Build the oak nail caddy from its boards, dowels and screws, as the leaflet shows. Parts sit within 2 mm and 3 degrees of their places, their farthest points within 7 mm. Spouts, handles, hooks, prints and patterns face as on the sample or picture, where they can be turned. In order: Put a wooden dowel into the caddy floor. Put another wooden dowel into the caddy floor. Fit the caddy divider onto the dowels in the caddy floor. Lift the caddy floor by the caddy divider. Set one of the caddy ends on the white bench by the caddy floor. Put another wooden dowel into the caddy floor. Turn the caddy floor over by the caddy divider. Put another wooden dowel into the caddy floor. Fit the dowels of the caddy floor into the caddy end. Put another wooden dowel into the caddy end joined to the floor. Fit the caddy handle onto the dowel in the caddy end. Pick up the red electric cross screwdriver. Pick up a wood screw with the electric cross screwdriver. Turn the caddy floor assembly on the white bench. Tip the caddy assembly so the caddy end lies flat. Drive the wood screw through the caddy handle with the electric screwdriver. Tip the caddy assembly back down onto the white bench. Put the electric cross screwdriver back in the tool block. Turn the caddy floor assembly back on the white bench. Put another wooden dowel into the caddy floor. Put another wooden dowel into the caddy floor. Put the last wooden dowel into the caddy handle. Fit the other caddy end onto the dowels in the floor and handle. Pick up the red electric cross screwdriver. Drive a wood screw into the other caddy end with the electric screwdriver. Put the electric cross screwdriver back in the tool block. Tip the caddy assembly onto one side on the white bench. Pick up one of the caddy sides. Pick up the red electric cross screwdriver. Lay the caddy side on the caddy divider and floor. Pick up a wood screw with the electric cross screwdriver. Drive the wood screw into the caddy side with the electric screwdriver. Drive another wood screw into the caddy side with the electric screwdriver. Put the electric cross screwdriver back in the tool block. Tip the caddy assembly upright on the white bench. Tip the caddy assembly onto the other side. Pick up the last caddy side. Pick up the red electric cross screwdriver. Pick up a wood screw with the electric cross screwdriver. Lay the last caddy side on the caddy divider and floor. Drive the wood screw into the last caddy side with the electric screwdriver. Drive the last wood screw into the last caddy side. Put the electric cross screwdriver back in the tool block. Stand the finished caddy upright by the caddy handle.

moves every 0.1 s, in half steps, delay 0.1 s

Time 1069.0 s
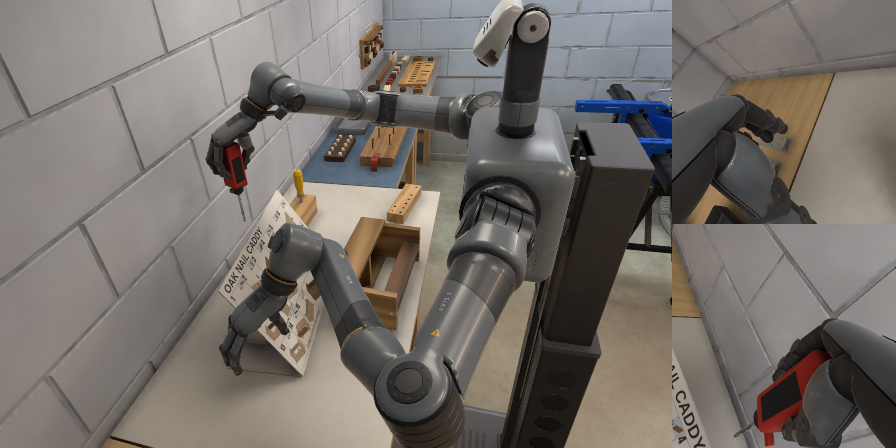C535 R430619486487599496406487467031t496520620i525563623m506573625r485569621e528612543 L449667393500600500583500555096t516510623i529398625m506396624r482396621e516622327

R494534592500528500500
R495534591500528500500
R502534591500530500500
R506536590500530500500
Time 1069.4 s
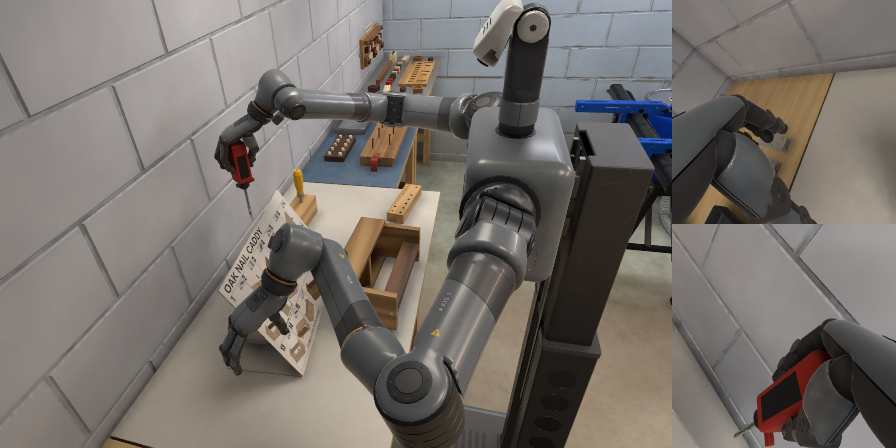C535 R428626504487599498402487486031t496520620i525563623m506573625r485569621e533614547 L449667393500600500583500555096t516510623i529398625m506396624r482396621e516622327

R509536589500530500500
R514536590500530500500
R518536589500528500500e539506526
R520536588500528500500
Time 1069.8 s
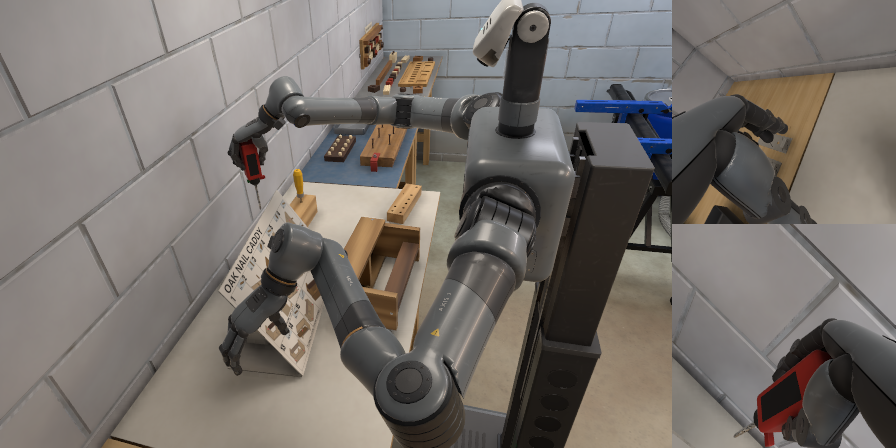C535 R431636527487599500401487511031t496520620i525563623m506573625r485569621e543619555 L449667393500600500583500555096t516510623i529398625m506396624r482396621e516622327

R524536589500530500500
R528536588500530500500
R534536586500530500500
R537534583500528500500
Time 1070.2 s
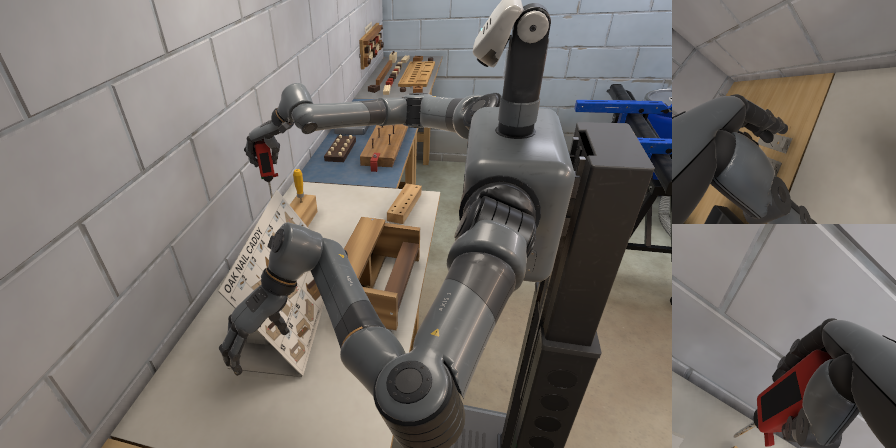C535 R436644544487599502406487531031t496520620i525563623m506573625r485569621e550620558 L449667393500600500583500555096t516510623i529398625m506396624r482396621e516622327

R535534577500526500500
R534534571500526500500
R528538554500520500500e528506509
R519540536502512499500e521502506
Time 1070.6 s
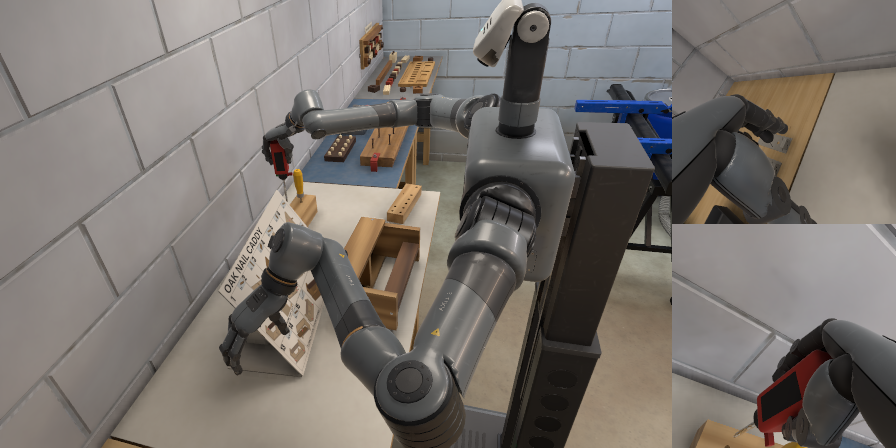C535 R443652561488599504414487549031t496520620i525563623m506573625r485569621e559623561 L449667393500600500583500555096t516510623i529398625m506396624r482396621e516622327

R511538516502506499500
R504532505
R502524499
R502514499
